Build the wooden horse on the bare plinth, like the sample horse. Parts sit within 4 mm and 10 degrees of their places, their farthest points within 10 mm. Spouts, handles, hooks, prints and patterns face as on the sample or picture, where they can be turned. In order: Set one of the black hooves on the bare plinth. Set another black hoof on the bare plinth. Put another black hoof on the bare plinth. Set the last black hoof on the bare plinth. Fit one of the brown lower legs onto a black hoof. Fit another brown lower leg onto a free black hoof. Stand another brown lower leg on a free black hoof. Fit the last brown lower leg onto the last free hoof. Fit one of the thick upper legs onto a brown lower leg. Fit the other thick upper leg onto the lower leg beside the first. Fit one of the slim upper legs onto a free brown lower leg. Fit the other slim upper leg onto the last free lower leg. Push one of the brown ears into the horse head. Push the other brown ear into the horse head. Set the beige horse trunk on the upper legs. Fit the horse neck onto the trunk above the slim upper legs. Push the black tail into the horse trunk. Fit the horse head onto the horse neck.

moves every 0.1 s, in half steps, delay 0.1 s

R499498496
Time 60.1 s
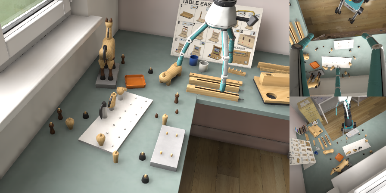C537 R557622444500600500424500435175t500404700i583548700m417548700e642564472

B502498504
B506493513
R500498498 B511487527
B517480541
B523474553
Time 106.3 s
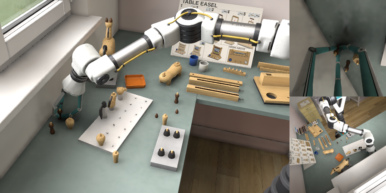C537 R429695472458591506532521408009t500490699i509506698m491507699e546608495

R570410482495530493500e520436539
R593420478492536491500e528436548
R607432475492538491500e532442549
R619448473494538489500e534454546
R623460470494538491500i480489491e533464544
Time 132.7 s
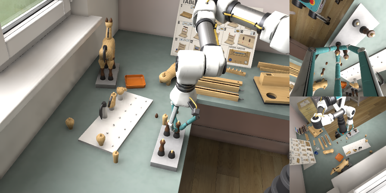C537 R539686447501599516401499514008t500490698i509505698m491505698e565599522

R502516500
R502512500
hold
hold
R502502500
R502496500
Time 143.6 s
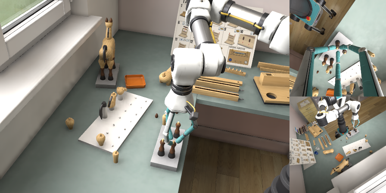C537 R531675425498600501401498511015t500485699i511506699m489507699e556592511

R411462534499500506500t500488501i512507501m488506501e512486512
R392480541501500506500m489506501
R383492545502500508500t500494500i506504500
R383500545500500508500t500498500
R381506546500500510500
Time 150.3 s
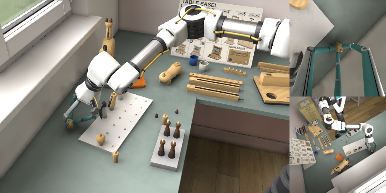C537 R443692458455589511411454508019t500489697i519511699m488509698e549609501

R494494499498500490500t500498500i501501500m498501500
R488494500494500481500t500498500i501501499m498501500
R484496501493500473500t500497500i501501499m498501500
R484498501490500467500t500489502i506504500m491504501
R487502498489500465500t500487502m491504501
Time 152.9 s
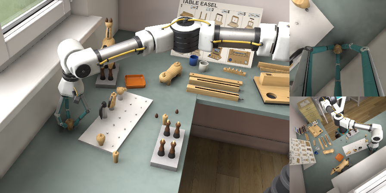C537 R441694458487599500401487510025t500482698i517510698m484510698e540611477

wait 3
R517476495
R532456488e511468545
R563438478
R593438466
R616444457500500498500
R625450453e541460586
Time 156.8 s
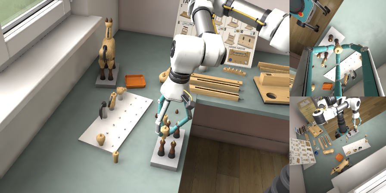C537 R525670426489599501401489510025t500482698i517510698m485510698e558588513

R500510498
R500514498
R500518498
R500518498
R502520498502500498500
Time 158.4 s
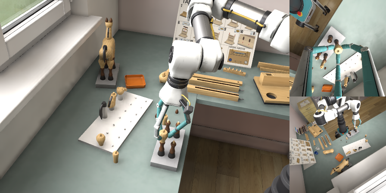C537 R525674426490599501401490510025t500482698i517510698m485510698e558591512

hold
Rt500514496i478488491m522488491
R502490498t500505499i492496498m508496498
R504464497t500499500i501500500m499500500
R500436498t500499500i501501500m499501500
R480424502500500498500t500499499i501501499m499501499
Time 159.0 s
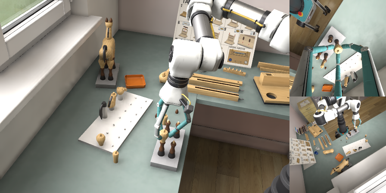C537 R525672426490599501401490510027t500480698i518511699m484510699e558588513

R454438507t500494500i505503500m494503500e506466497
R418470516501500494500t500493501i505503501m493503501
R390498521501500494500i505502501
R376522524501502494500t500497501m497501501
R372536525499502494500
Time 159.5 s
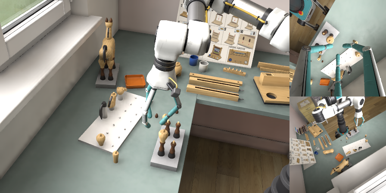C537 R510663429493600501401493510040t500474699i523514699m477514699e556586509

R374546525m499500500e466538460
R376552524499500496500e465538454
R378558524501500496500
R386562522501500496500
R408562518
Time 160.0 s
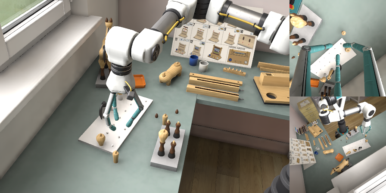C537 R483674435499600500401499511042t500473699i524514699m476514699e548595498

R435556511500500500500
R464536505
hold
hold
hold
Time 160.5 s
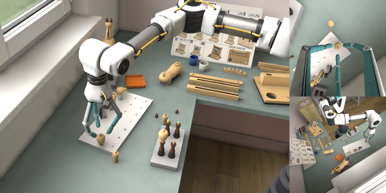C537 R472683437500600500401500511042t500473699i524514699m476514699e545600493

hold
hold
R502518498
R502536498
R502548498e494524491
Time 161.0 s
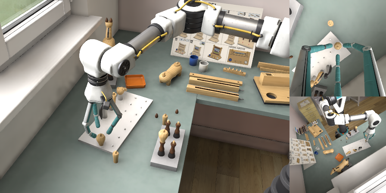C537 R472686437500600500401499511042t500473699i524514699m476514699e545602493

R500538498
R502522498500500500500
hold
hold
hold
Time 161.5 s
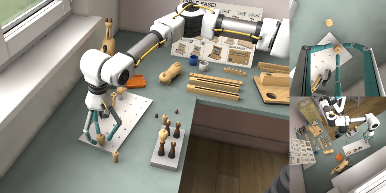C537 R472691437500600500401500511042t500473699i524514699m476514699e545604492

hold
Rt500504500i495497500m504497500
Rt500510500i491495500m509495500
Rt500505499i493496498m507496498
Rt500500501i499500500m501500500
Rt500504499i493496498m506496498
Rt500514496i482490494m517490494
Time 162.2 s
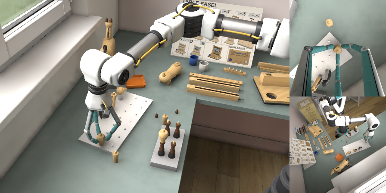C537 R472691437500600500401500511030t500478699i518511699m482511699e545604492

Rt500523492i472484489m527484489
Rt500523492i472484488m529484488
hold
hold
R511470496
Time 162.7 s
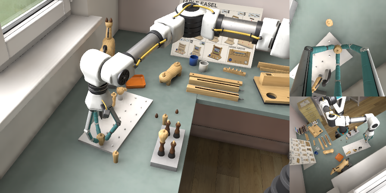C537 R472691437500600500401500511025t500481698i516509699m484510698e545604492

R527440493t500521493
R553412488
R578406481498500500500e525448544
R595406477e532442551
R605412475
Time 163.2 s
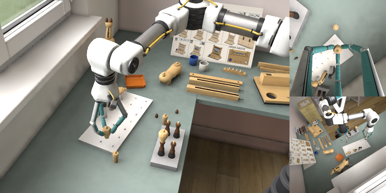C537 R481678435499600499401499511025t500481698i516509699m484510698e549595500

R612418476
R615424475500500498500
R619430473498500498500
R623438472e533460534
R627452471
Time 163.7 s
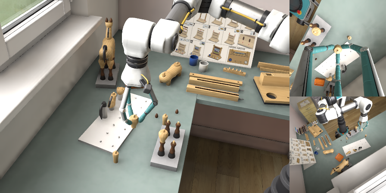C537 R505661430498600498401499511025t500481698i516509699m484510698e556585509

R629470471i471484487m527483488
R619504473498500498500
R601538476
R568566485
R539576490
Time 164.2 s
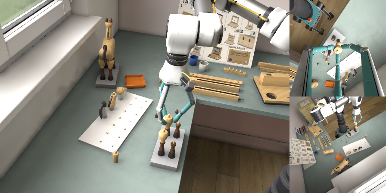C537 R530660425498600497401498511025t500481698i516510699m484509698e560584513

R517556495e497530507
hold
R504506497
hold
hold
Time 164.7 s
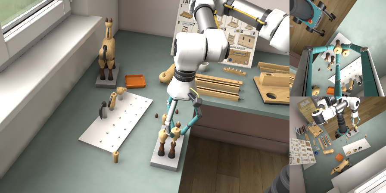C537 R534669424499600497401499511025t500481698i516510699m484509698e559588514

R498502498
R498508498
R498512498
R500514498t500520493m528484487
R502514498
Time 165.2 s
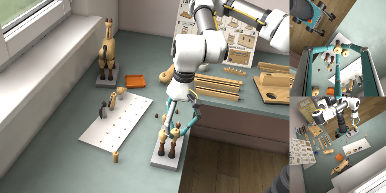C537 R533671424499600497401499511025t500481698i516510699m484509698e559589514

R501516496
R501518496
R499520494
R499520496
R501518496
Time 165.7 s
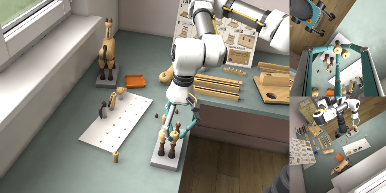C537 R533674424499600497401499511025t500481698i516509698m484510698e558591513

hold
R502512500500500500500
R502512500
hold
hold
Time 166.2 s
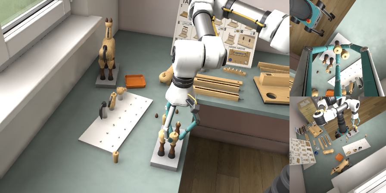C537 R533674424498600497401499511024t500481698i516509698m484509697e558591513

R504504499
R504496499
R504496499
hold
hold
R502496498t500515496i478488491m521488492
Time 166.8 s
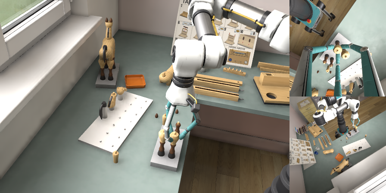C537 R533674424499600497401499511025t500481698i516509698m484509698e558591513

R502490498t500505499i492496498m507496498
R502466498t500499500i501500500m499500500
R502442502i501501500m499501500
R499428516500502500500t500499499i501501499m499501499
R499442539502504500500t500495500i506504500m496503500
R495472570502508500500t500495501i506503501m495503501e551488553
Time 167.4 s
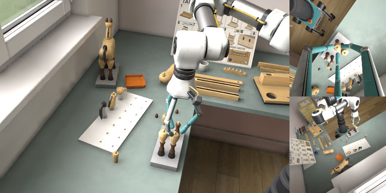C537 R533665425498600497401499512028t500479698i517510698m482510698e561585516

R494502595502508500500t500495501i505503501m495502501e564506567
R495526609502508498500t500497501m497502501
R494542613502508498500m498501501
R493554611504508499500
R494560607504510499500i501500500
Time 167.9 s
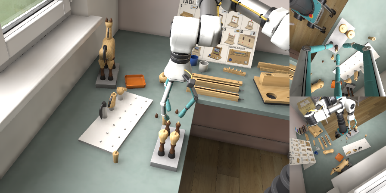C537 R531668447499600497402500517041t500473699i523513699m477514699e576590531

R493566601504508499500
R494568595504508499500e559538541
R494566574504506499500
R498556551
R499536525502504502500
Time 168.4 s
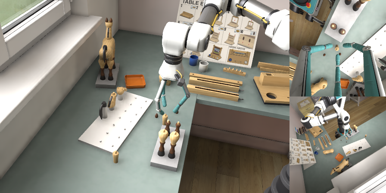C537 R530682467500600499403500523042t500473699i524513699m476514700e587598539

hold
hold
hold
hold
R501516496i499500500m501499500
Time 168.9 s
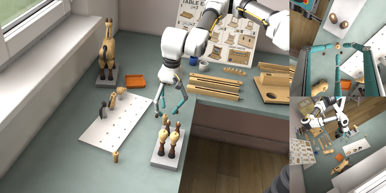C537 R530686470500600500403500525042t500473699i524513699m476514700e588599539

R499534496500498500500t500504499i494497498m507496498
R499542496t500501500i499499500m502499500
R500536498t500502500i498499500m502499500
R502520498t500505499i494496499m506497499
Rt500500501i500500501m501499500
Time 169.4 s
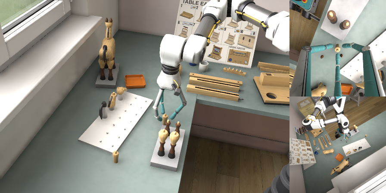C537 R529693470500600500403500524033t500476699i520511699m481511699e587603539

Rt500504500i495497499m506497499
Rt500498501i503502501m496502501
hold
Rt500502500i500500501m500500501
Rt500509500i493496500m507496500
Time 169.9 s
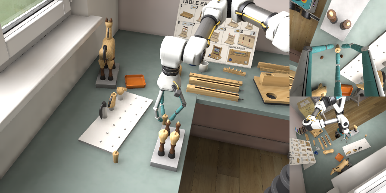C537 R529693470500600500403500524032t500477699i519511699m481511699e587603539

Rt500511500i491495500m509495500
Rt500506498i492495497m508495497
Rt500501500i499500500m501499500
Rt500510496i488493495m513492495
Rt500520493i476487490m524487490
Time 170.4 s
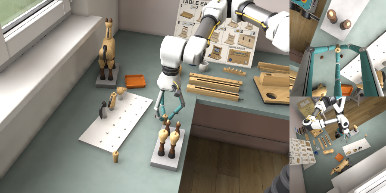C537 R529693470500600500403500524016t500485699i513507699m488507699e587603539

Rt500526489i469482484m532482484
Rt500524490
Rt500523491
Ri469482485
Rt500522492
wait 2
